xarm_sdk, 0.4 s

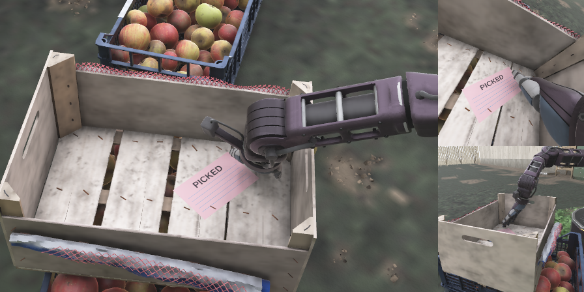R 626 -97 309, 1 45 -89, 40 -82 -41, 24, tips 47 87 63, 22 119 84, 4 128 85, -15 122 82, -34 104 71. Camera 218 340 1122, 46 -45 -76, -67 -74 3
arm.set_servo_cartesian([626.4, -96.9, 308.7, -155.2, -10.8, 20.9])
arm.set_gripper_position(250)
arm.move_thumb(46.5, 87.2, 62.8)
arm.move_index(22.0, 118.5, 84.1)
arm.move_middle(3.8, 128.5, 85.5)
arm.move_ring(-14.6, 121.6, 81.7)
arm.move_little(-33.6, 103.9, 71.0)

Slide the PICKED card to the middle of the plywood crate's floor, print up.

arm.set_servo_cartesian([631.4, -79.5, 302.6, -155.3, -10.8, 21.0])
arm.set_gripper_position(249)
arm.move_thumb(46.5, 87.3, 62.8)
arm.move_index(22.5, 119.9, 81.8)
arm.move_middle(3.7, 128.5, 85.4)
arm.move_ring(-14.3, 121.3, 81.9)
arm.move_little(-33.4, 104.4, 70.6)
